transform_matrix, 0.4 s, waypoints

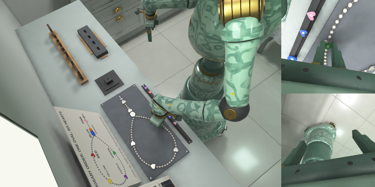R 364 -191 961, 0 0 -100, 0 -100 0, 110. L 219 361 904, -1 -1 -100, 42 91 -1, 16. Base. Camera 146 757 1895, 18 -47 -86, -97 -21 -9
right matrix: 1.000 0.000 0.000 0.364 0.000 -1.000 0.000 -0.191 0.000 0.000 -1.000 0.961; gripper: 0.110
left matrix: -0.908 0.418 -0.005 0.219 0.418 0.908 -0.005 0.361 0.002 -0.007 -1.000 0.904; gripper: 0.016
base: 0.000 0.000 0.000

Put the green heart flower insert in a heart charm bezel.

right matrix: 1.000 0.000 0.000 0.365 0.000 -1.000 0.000 -0.192 0.000 0.000 -1.000 0.960
left matrix: -0.902 0.431 -0.001 0.218 0.431 0.902 -0.009 0.362 -0.003 -0.009 -1.000 0.885; gripper: 0.000
